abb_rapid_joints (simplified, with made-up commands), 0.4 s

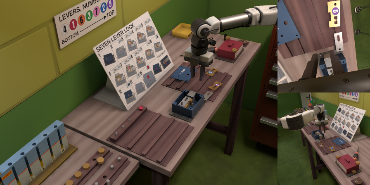R joints 58 98 -89 114 -82 87 -37, 687 -4 83, -1 1 -100, -100 -6 1, 30. Torso joints 660. Base. Camera 107 1068 882, 52 -61 -59, -78 -63 -4
MoveAbsJ [58.3,98.0,-89.4,114.2,-81.8,87.1,-37.5], v10, fine, tool0;
g_MoveTo 30.0;
Set_torso [660.4];
Set_base [0.0,0.0,0.0];

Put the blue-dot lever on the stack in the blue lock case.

MoveAbsJ [67.5,96.7,-89.4,109.4,-83.1,88.5,-49.1], v300, fine, tool0;
